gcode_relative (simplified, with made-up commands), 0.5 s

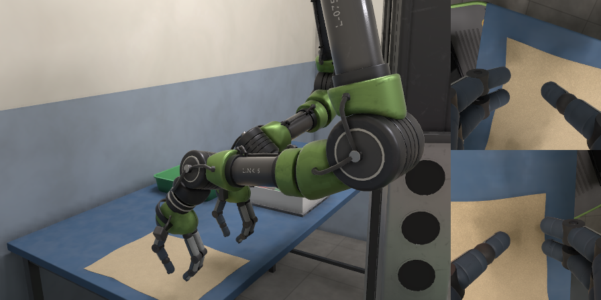R 253 -93 80, 0 -1 -100, -91 43 0, 28, tips 0 -23 146, 12 21 146, -12 22 146. L 336 91 81, 0 0 -100, 97 -23 0, 28, tips 0 23 145, 12 -22 147, -12 -22 147. Base. Camera 66 879 555, 20 -95 -26, -98 -19 -3

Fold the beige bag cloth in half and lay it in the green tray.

T1 G91 G1 X0.5 Y-0.8 Z-46.3 A0.4 B0.1 C0.0 S28.1
T2 G91 G1 X-0.1 Y-1.1 Z-46.1 A0.0 B0.0 C0.0 S28.4
